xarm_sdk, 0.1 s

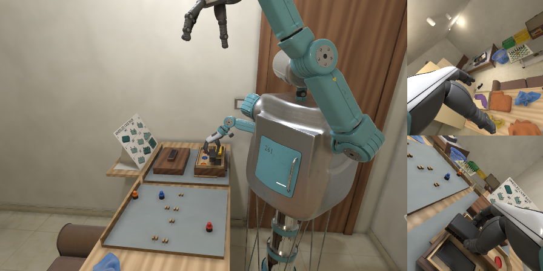R 45 -549 163, 1 0 -100, 84 -54 1, 35, tips 15 21 124, 23 71 125, 7 71 125. L 441 8 828, 20 -1 -98, -98 0 -20, 96, tips 15 12 123, 21 -106 124, 4 -106 125. Base. Camera 801 566 847, -49 -78 -39, -85 53 -1
right.set_servo_cartesian([44.7, -548.8, 162.7, 179.7, -0.5, 57.3])
right.set_gripper_position(307)
right.move_thumb(15.1, 21.1, 124.3)
right.move_index(23.5, 70.8, 125.3)
right.move_middle(6.6, 70.9, 125.3)
left.set_servo_cartesian([440.8, 8.4, 827.9, -168.5, -0.3, -90.1])
left.set_gripper_position(850)
left.move_thumb(15.2, 12.0, 123.1)
left.move_index(21.2, -105.7, 124.2)
left.move_middle(4.1, -106.2, 125.3)
base.move(0.0, 0.0, 0.0)

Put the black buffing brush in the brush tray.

right.set_servo_cartesian([4.8, -558.9, 162.6, 179.7, -0.5, 52.8])
right.set_gripper_position(177)
right.move_thumb(16.2, 40.1, 120.1)
right.move_index(22.5, 61.4, 123.4)
right.move_middle(6.3, 61.5, 122.4)
left.set_servo_cartesian([440.8, 8.4, 828.0, -168.4, -0.3, -90.1])
base.move(0.1, 0.1, 0.0)
